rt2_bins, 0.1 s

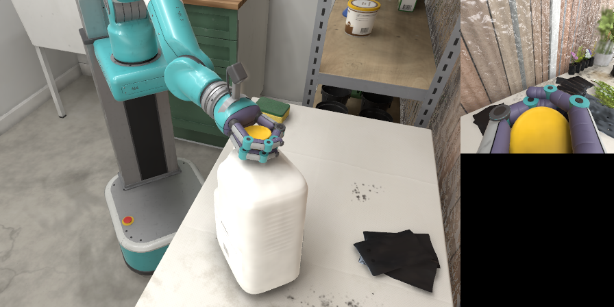R 757 53 270, 97 22 -11, 23 -97 0, 0, tips 0 12 98, 10 -5 108, -10 1 108. Camera 1078 -179 606, -68 33 -66, 43 90 0

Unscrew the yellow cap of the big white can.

0 128 128 128 128 128 128 175 128 112 134 128 139 132 128 140 132
